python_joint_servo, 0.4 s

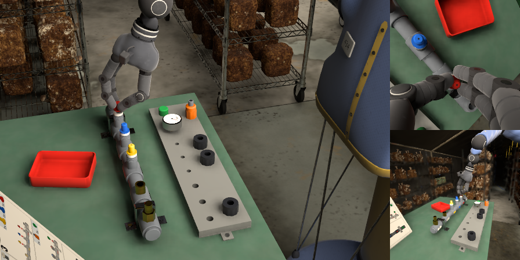R joints 132 30 -125 126 -59 0 -141, 711 -116 107, 38 2 -92, 72 -63 29, 2, tips 0 -13 176, 15 7 176, -15 15 179. Torso joints 570. Camera 832 1075 862, -21 -79 -58, -97 25 1
arm.servo_j([2.303, 0.519, -2.185, 2.194, -1.035, -0.005, -2.453])
arm.gripper.move(0.002)
arm.move_thumb(0.000, -0.013, 0.176)
arm.move_index(0.015, 0.007, 0.176)
arm.move_middle(-0.015, 0.015, 0.179)
torso.move(0.570)

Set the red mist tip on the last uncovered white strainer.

arm.servo_j([2.292, 0.517, -2.187, 2.196, -1.032, -0.018, -2.451])
arm.gripper.move(0.000)
arm.move_thumb(0.000, -0.009, 0.175)
arm.move_index(0.015, 0.006, 0.177)
arm.move_middle(-0.015, 0.008, 0.177)
